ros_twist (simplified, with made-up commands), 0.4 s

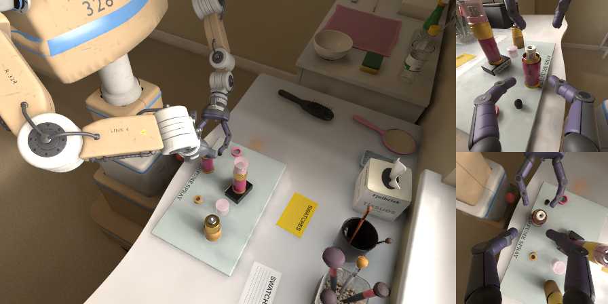R 351 -100 133, -16 44 -88, 94 35 0, 48, tips 0 -33 146, 0 32 146. L 339 -12 61, 31 -89 -34, -94 -33 0, 55, tips 0 37 146, 0 -35 147. Base. Camera 671 -538 839, -28 54 -79, 88 47 1

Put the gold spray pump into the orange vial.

right_twist: {linear: {x: 0.028, y: -0.099, z: 0.007}, angular: {x: -0.18, y: -0.18, z: 1.59}}
right_gripper: {position: 0.050}
right_thumb: {thumb_x: 0.000, thumb_y: -0.003, thumb_z: 0.000}
right_index: {index_x: 0.000, index_y: 0.000, index_z: 0.000}
left_twist: {linear: {x: -0.001, y: 0.001, z: 0.000}, angular: {x: 0.00, y: 0.00, z: 0.00}}
left_gripper: {position: 0.056}
left_thumb: {thumb_x: 0.000, thumb_y: 0.000, thumb_z: 0.000}
left_index: {index_x: 0.000, index_y: 0.000, index_z: 0.000}
cmd_vel: {linear: {x: 0.000, y: 0.000}, angular: {z: 0.000}}
